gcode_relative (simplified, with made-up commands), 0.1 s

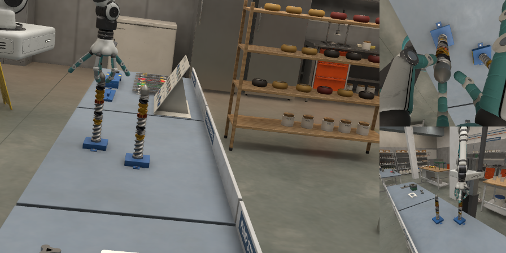R 318 323 277, 0 0 -100, 46 -89 0, 44, tips 0 -30 146, 112 -36 130, 18 24 147, -18 24 146, -112 -36 130. Base. Camera 824 -1738 677, -7 97 -25, 99 10 13

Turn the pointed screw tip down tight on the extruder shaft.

G91 G1 X-0.1 Y-0.5 Z-0.5 A0.0 B0.0 C10.0 S43.9
